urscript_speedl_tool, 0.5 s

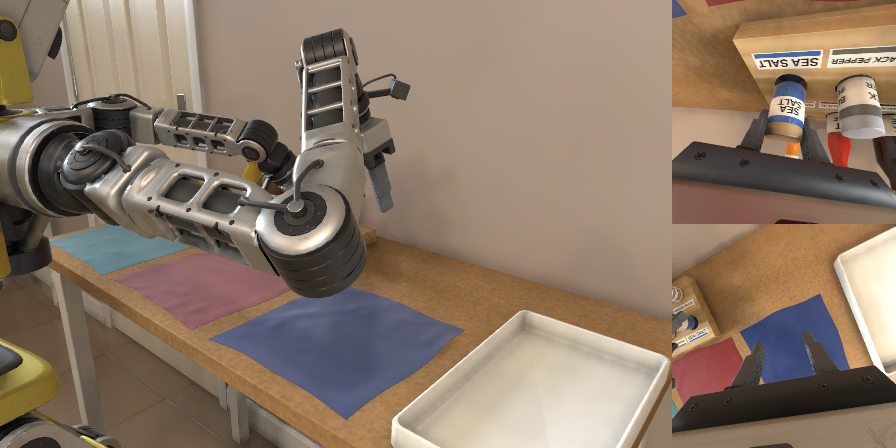R 49 223 756, 28 94 20, 59 0 -81, 54. L -25 342 1039, 57 77 30, -47 0 88, 41. Base. Camera 426, 0 33 94, 100 0 0

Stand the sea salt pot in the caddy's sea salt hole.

speedl(in_tool([0.000, 0.000, 0.000, 0.00, 0.00, 0.00]), a=5) # right
rq_move(130) # right
speedl(in_tool([0.018, 0.000, 0.022, 0.00, 0.00, 0.00]), a=5) # left
rq_move(183) # left
set_base([0.000, 0.000, 0.000])
